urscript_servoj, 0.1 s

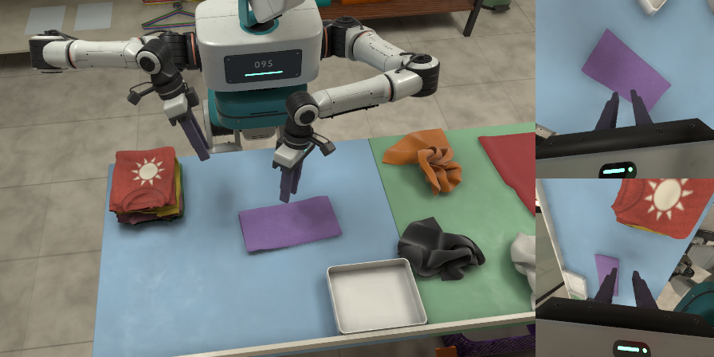R joints 139 65 -103 131 -64 77 -26, 360 -177 177, 31 29 -90, -95 0 -32, 36. L joints 108 23 -93 103 -81 82 -50, 448 24 80, 17 -12 -98, 75 -62 21, 28. Torso joints 211. Base. Camera 1165 -114 1115, -60 7 -80, 13 99 -1
servoj([2.4341, 1.1395, -1.8057, 2.2829, -1.1097, 1.3517, -0.4607]) # right
rq_move(183) # right
servoj([1.8882, 0.4060, -1.6257, 1.7973, -1.4213, 1.4270, -0.8669]) # left
rq_move(199) # left
set_torso([0.211])
set_base([0.000, 0.000, 0.0000])

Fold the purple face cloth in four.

servoj([2.4583, 1.1814, -1.7866, 2.2588, -1.0594, 1.4171, -0.5227]) # right
rq_move(178) # right
servoj([1.8790, 0.3072, -1.6244, 1.6749, -1.3979, 1.4659, -1.0295]) # left
rq_move(193) # left
set_base([0.000, 0.000, -0.0003])
